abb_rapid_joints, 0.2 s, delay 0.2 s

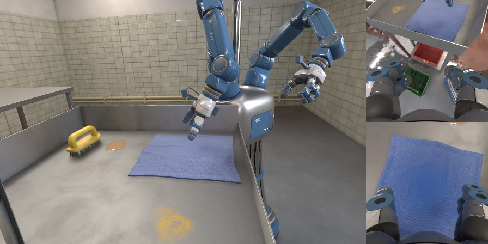R joints 36 22 -7 108 -62 51 -140, 280 -569 1025, -29 -44 -85, -82 58 -2, 115, tips 0 -72 116, 15 70 117, -15 70 117. L joints -26 52 5 84 33 45 -12, 446 -227 1106, -17 -70 -69, -95 31 -7, 60, tips 0 42 116, 15 -41 117, -15 -41 117. Torso joints 253. Camera 812 -988 1275, -77 56 -32, 60 80 -4
T_ROB_R: MoveAbsJ [35.6,22.0,-6.8,108.3,-62.4,50.9,-140.3], vmax, fine, tool0;
T_ROB_R: g_MoveTo 114.6;
T_ROB_R: Set_thumb [0.0,-71.7,115.7];
T_ROB_R: Set_index [15.2,70.5,117.4];
T_ROB_R: Set_middle [-15.2,70.5,117.4];
T_ROB_L: MoveAbsJ [-26.4,52.0,5.2,84.3,32.8,45.4,-11.7], vmax, fine, tool0;
T_ROB_L: g_MoveTo 59.6;
T_ROB_L: Set_thumb [0.0,41.7,115.7];
T_ROB_L: Set_index [15.2,-40.5,117.1];
T_ROB_L: Set_middle [-15.2,-40.5,117.1];
Set_torso [253.4];

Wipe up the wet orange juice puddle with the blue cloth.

T_ROB_R: MoveAbsJ [36.3,24.5,-11.7,114.2,-80.8,45.0,-137.6], vmax, fine, tool0;
T_ROB_L: MoveAbsJ [-37.1,62.8,0.7,68.4,31.4,50.7,-0.5], vmax, fine, tool0;
T_ROB_L: g_MoveTo 60.8;
T_ROB_L: Set_thumb [0.0,42.2,115.8];
T_ROB_L: Set_index [15.2,-41.3,117.3];
T_ROB_L: Set_middle [-15.2,-41.3,117.3];
